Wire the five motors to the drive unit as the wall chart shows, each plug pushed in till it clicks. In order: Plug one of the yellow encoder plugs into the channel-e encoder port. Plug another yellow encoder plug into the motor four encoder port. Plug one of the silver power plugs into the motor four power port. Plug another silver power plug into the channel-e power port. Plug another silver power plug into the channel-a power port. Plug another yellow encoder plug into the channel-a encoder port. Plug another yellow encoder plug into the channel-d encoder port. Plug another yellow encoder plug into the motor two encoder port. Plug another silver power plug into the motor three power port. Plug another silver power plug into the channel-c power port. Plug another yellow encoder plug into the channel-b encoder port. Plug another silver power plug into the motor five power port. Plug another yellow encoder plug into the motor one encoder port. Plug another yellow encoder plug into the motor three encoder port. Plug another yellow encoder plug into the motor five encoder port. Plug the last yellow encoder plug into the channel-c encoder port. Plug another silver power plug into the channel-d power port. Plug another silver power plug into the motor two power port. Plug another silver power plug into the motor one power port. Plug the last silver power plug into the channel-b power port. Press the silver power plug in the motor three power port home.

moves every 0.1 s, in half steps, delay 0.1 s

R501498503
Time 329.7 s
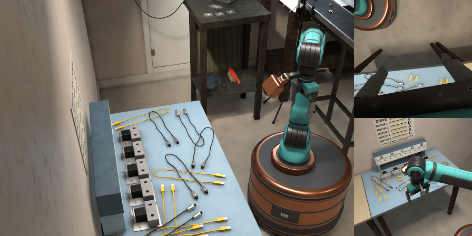C536 R609728579500600500533500405110

B503503500
B509510500
B519521500
B528531499
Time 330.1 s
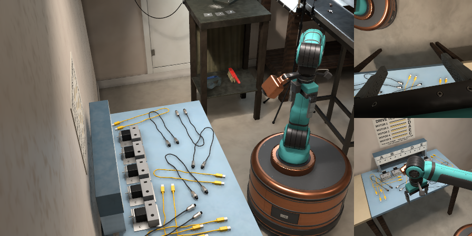C536 R608728576500600500533500405110

B536540499
B541545499
R503496503 B544549499
B544549499
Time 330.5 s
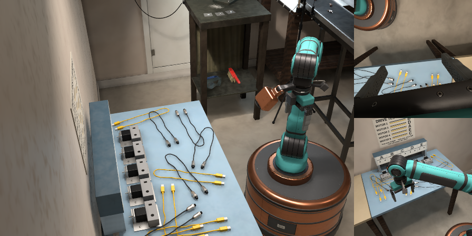C536 R598728556500600500532500405110

B542547500
B538541500
B531534499
B523525499
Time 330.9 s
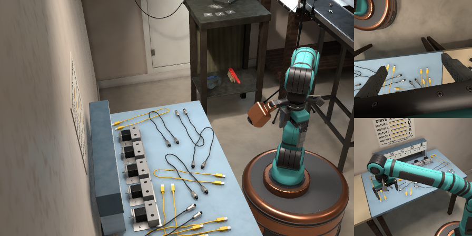C536 R589728533500600500532500405110

B513514500
hold
hold
hold
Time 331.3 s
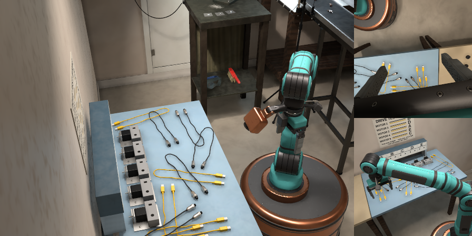C536 R586728528500600500532500405110

hold
hold
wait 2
E502507
R501498503 E508529
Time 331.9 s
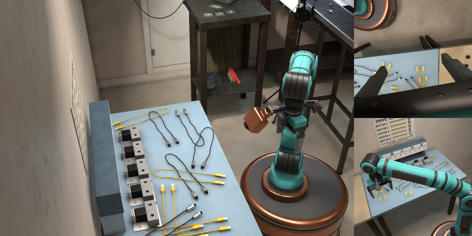C536 R586728528500600500532500405110

E518562
E528597
E536626
E540643
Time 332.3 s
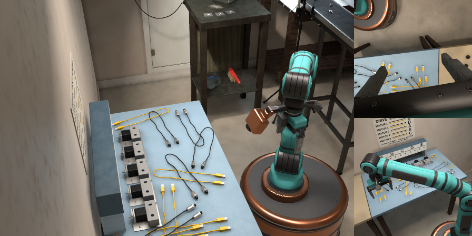C536 R586728527500600500532500405110

E541646
E538635
E531609
E521573
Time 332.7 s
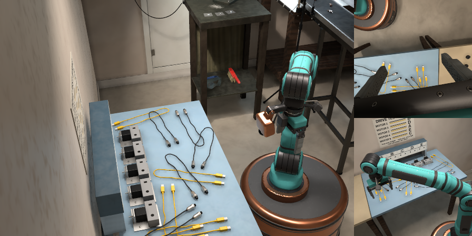C536 R586728527500600500532500405110

hold
hold
hold
hold
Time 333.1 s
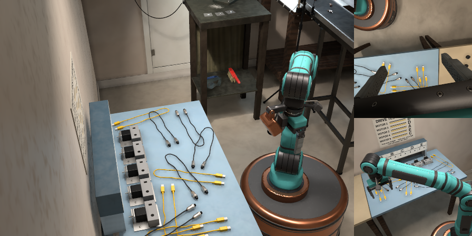C536 R586728528500600500532500405110

hold
hold
R492492510498502499460
R480490521497504501460
R455498546496506499460
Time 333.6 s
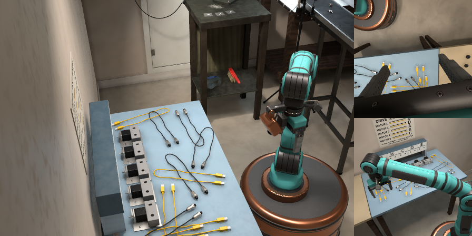C536 R585728528500600500531500405078

R431510568496510499460
R407526588495510496470
R395536597494510498500
R392544602492508498500
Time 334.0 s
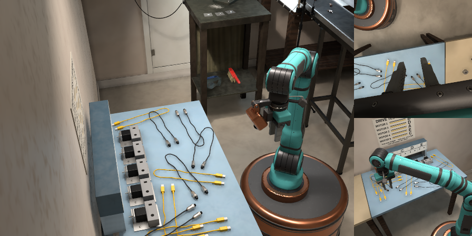C536 R574730538502600498527497404032

R391548601492508500500
R389548601490506499500
R388548602487504501500
R387548601485502505500
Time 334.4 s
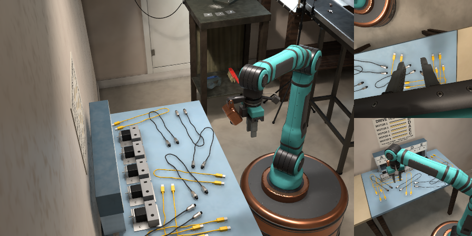C536 R556738554503600492523492403032

R388548601484502507500
R386548601484500509500
R384548600483498510500
R384548600482498514500
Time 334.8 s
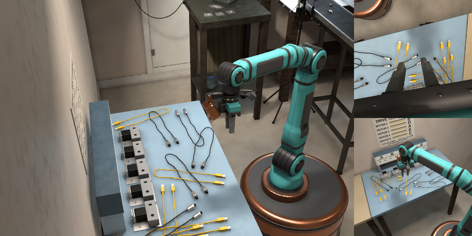C536 R535747572501598482523482404032

R383548602484498517500
R384546601483496518500
R381548601484496521500
R381548603486494523500
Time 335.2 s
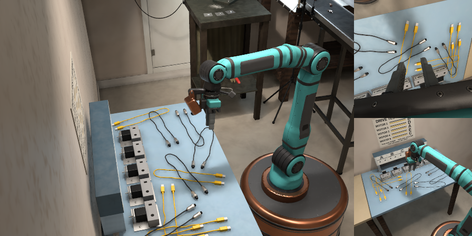C536 R518754586494596473526475407032

R381548603488496526500
R380550604492494527500
R380548604493494527500
R379550604495494528500
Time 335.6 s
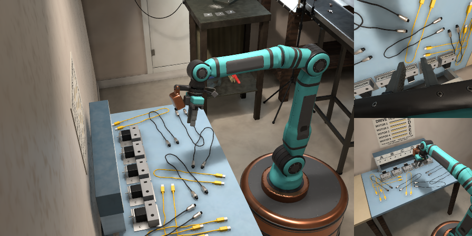C536 R499762603483592466532473409032

R378548604496496528500
R377548604499496530500
R379548606500496530500
R378550606503496529500
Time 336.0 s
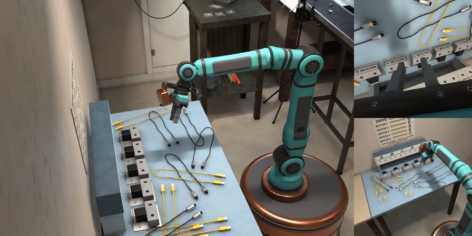C536 R479770619470588463539476411032

R379550608505496528500
R379550607508496526500
R377550607509498527500
R378548607508498524500
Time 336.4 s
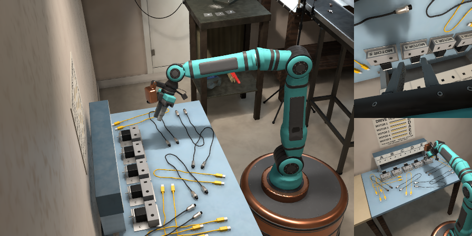C536 R459779637458583463545484412032

R378550606509500522500
R380550607510500519500
R380552604511502517500
R380560600510502515500
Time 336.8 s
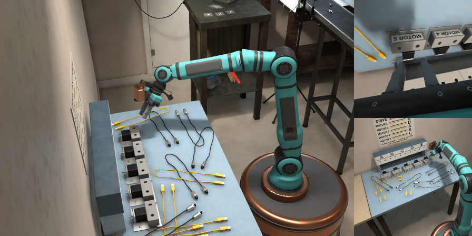C536 R439787654449579467546493412032

R385566591510502512500
R399572569
R418570545505500503500
R444560521
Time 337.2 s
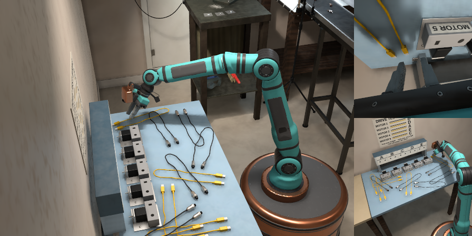C536 R419800669445578471546500411032

R468542506501500498500
R487524500
hold
hold
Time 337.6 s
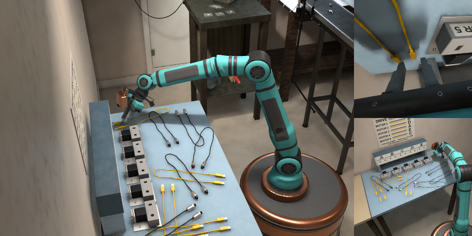C536 R415805670445579471546499411032

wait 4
R504496497
R504494497
hold
hold
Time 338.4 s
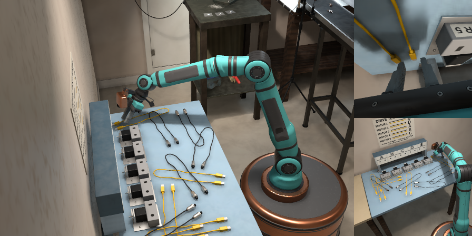C536 R415806670445579471546499411032

hold
R499498497501500498500
R496502495504502497500
R489510494505502496500
R485518490
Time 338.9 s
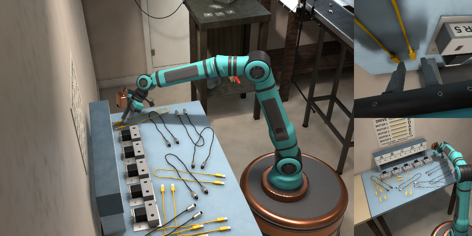C536 R415806670446579472546500411032

R480526487
R476532486
R478532486
R482528491
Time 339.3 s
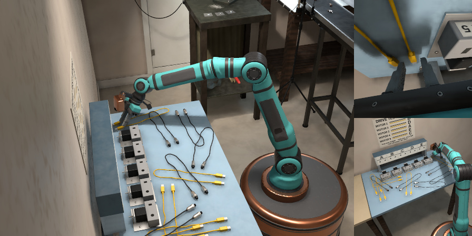C536 R411810668447580473545500411032

R488518492
R494508495500500500468
hold
R501500498
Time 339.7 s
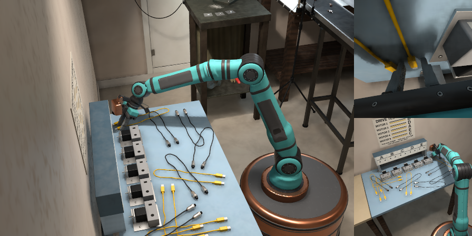C536 R409814667447580473545500411026

hold
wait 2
R501484498499500502500
R502464496500502504500
R507428490501506507500
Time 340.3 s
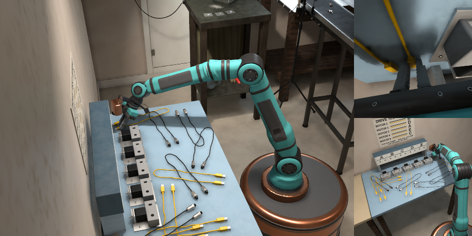C536 R408814667447580473545500411014

R515396479500510509500
R531376455499518506500
R544372435498524504500
R556374420497530501500
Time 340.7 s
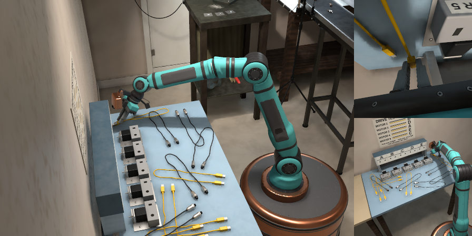C536 R410801664443578476541501409014

R556380415497530503500
R534404423497524503500
R506432433497516503500
R483468454
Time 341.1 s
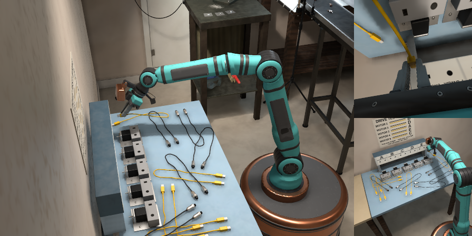C536 R418781651438577484525500403014

R474490471
R482498488
hold
hold
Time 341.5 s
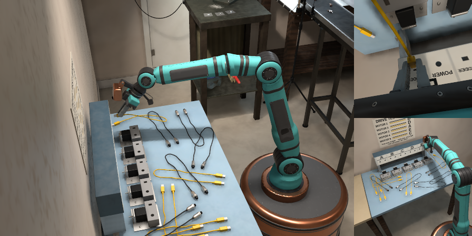C536 R415778645438577486522500402014

hold
hold
R498498500
R494498499
R491498496
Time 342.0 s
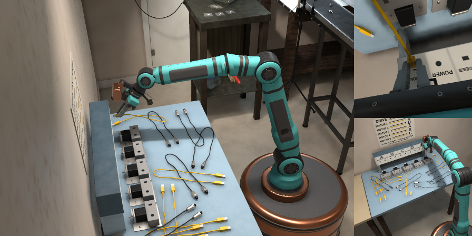C536 R414778645437577485522500403014

R489498495
R489498495
R489496495
R489496495
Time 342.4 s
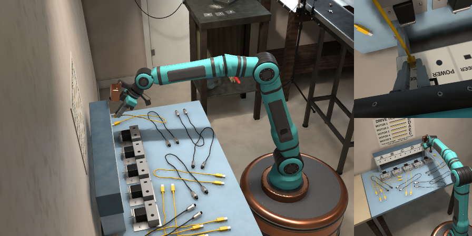C536 R412778645438577485522500402014

R489496495
R489496495
R487494495
R487494495
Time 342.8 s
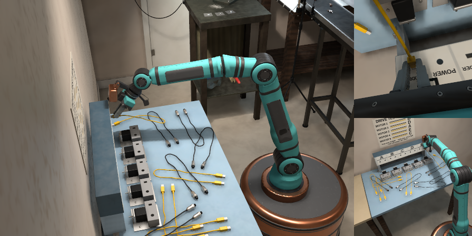C536 R410778644438577486522500403014

R485494495
R483494494
R481494494
R479494493
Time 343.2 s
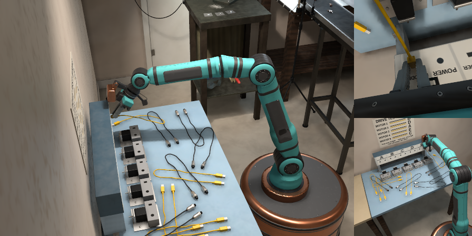C536 R409778644439578486522500403014

R479494493
R502496498499500504500
hold
hold
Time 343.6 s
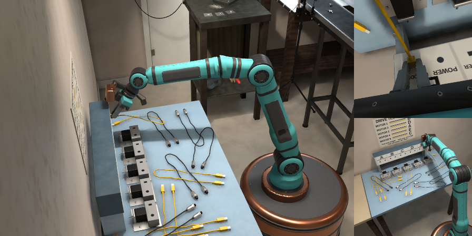C536 R408778644440578486522500403014

hold
hold
hold
R502496498500500500500
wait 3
R502496498500500502518
hold
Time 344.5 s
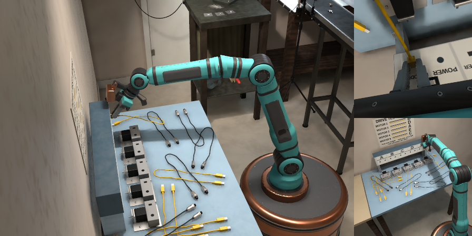C536 R408778644439578486522500403014

hold
hold
R506494499
R510482502501500504500
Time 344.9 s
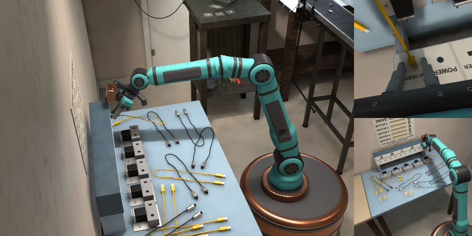C536 R408778644439578486522500403032

R521464507500500508500
R536436521499496512500
R546424543499494512500
R538436583500488510500
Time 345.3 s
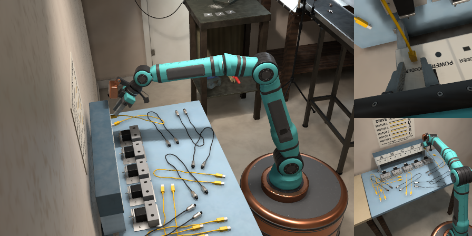C536 R411772645436575485523501403032

R523462615500484510500
R509488634499478512500
R502508638498474514500
R502534626498470514500
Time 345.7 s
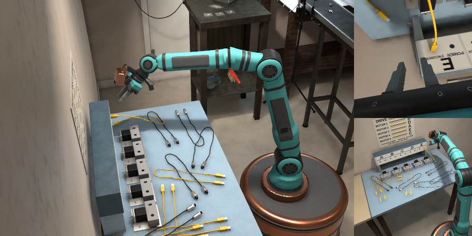C536 R415766663433571478532502405032

R502566607495468513500
R501598581495468513500
R502620558494468513500
R497632539493470512500
